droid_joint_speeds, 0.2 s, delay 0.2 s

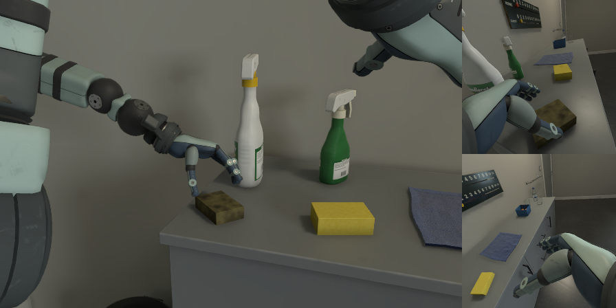R joints 162 -14 -95 127 -78 -16 58, 360 -404 300, 67 47 -58, 42 -88 -22, 81, tips 13 -10 103, 18 89 104, 3 90 105, -11 90 102. L joints 111 40 60 108 13 4 -29, 524 6 56, -11 -62 -77, -93 33 -14, 77, tips 13 5 104, 18 -84 106, 3 -85 105, -10 -85 102. Torso joints 638. Camera 24 -517 345, 68 66 -30, 69 -72 0

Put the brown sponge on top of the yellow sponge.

[0.00, 0.00, 0.00, 0.00, 0.00, 0.00, 0.00, 0.00, 0.000, 0.000, 0.000, 0.000, 0.000, 0.000, 0.000, 0.000, 0.000, 0.000, 0.000, 0.000, -0.15, -0.05, -0.06, -0.04, -0.14, 0.08, -0.11, 0.05, 0.000, 0.000, 0.000, 0.000, 0.000, 0.000, 0.000, 0.000, 0.000, 0.000, 0.000, 0.000, 0.000]
